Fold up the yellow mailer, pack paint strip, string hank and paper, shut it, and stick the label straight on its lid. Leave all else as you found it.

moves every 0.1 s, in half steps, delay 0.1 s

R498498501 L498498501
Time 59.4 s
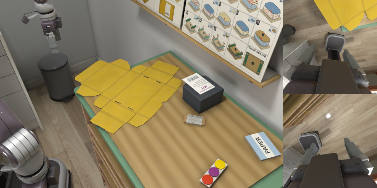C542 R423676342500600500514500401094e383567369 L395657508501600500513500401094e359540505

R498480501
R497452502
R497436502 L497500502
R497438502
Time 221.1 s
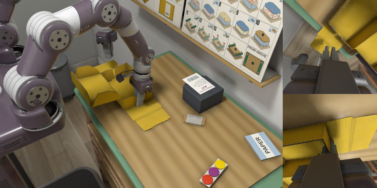C542 R480701457486599490552499415007e461585437 L448679517500600492462493408010e411568500

L481500544497464502497
L481500544497462502500
L483500543496464501500
L483500543496464501500
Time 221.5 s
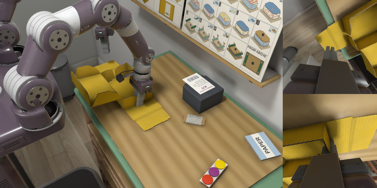C542 R480701457486599490552499415007e461585437 L444679528502599488492488401004e407569509

L485502542494462502495
L485508539495462503500
L487514535497464502500
L488530532496464501500
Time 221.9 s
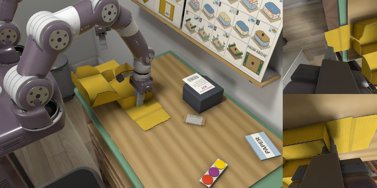C542 R480701457486599490552499415007e461585437 L441680535505599485517484403000e405570513

L488546529496466501500
L493566519497468499500
L498578508499472498500
L498572501499478498500
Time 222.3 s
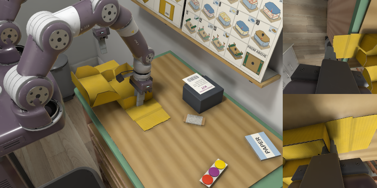C542 R480701457486599491552499415007e461585437 L439692541509598483541481411000e405578521

L500556500499484498500
L502534499499492498500
L502518499
L502512499
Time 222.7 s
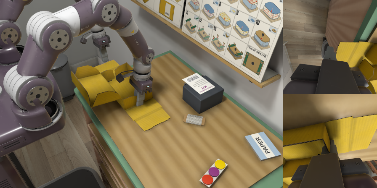C542 R480701457486599491552499415007e460585437 L439703541511598483550479416000e407587524

L502510499
hold
hold
hold
L504498492500498500500
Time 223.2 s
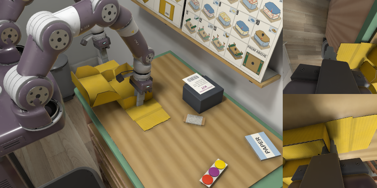C542 R480701457486599491552499415007e461585437 L439704541512598483549479416000e408589525

L510496486500496500500
L512492485
L508488487
L506484491
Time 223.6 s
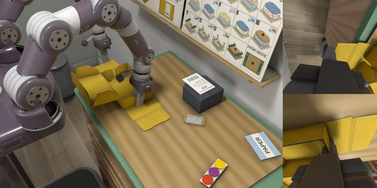C542 R480701457486599491552499415007e461585437 L440704539512598483551479416000e409588523

R497516499 L504480492500500500500
L507474488
L511470483
L513466477501500502500
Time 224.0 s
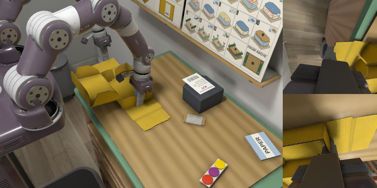C542 R480701457486599490552499414006e461585437 L441698537512598484551480416000e408582520

L517464472
L522470464
L523478463493500497510
L519496468482500491508
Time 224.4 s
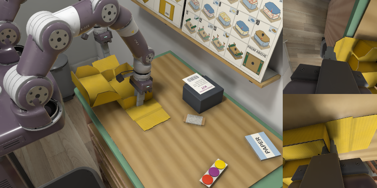C542 R480701457486599491552499414006e461585437 L444691532511598485551481416000e409577515

L515512476472502483514
L509526484471502481500
L506530491472500480529
L506518491474498476500
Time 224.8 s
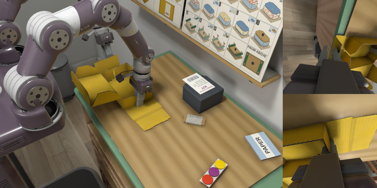C542 R480701457486599491552499415006e460585437 L447694527522592467547460421033e407584522

L509500489477496472509
L516494477477496472500
L523494466478498474505
L525490462482500481500
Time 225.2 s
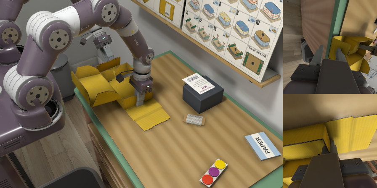C542 R480701457487599491552499414006e460585437 L449694525538580453540440430044e404589526

L524484460487500487500
L522478461
L520476465503500501500
L523478458510500508495
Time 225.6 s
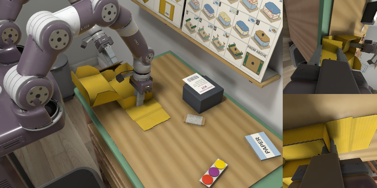C542 R480701457487599490552499415007e461585437 L453691518546571447534431436052e405589524

L527482451516498513494
L528494445518500517500
L528508445519500521495
R504502499500500500500 L503502501500500500500
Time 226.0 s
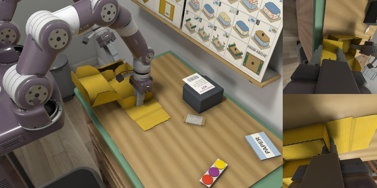C542 R480701457487599490552499414006e461586438 L457683512537585462542448425046e408575510

L500506507493500493503
L504502502
hold
L502502496499500498500
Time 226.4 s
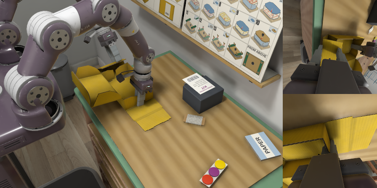C542 R480701457487599490552498414007e461585437 L457683513536585462542448425048e407576512

hold
R499502498
hold
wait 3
L501498497500500500477
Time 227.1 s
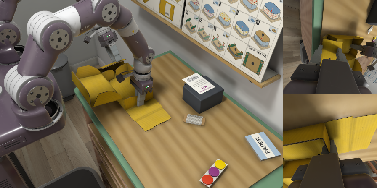C542 R480701457487599490552498414007e460585437 L457683513537584461541448425049e407576512

R496510501499500503500 L501480497
R491516501501498504500 L499462498
L500470500
R491518501
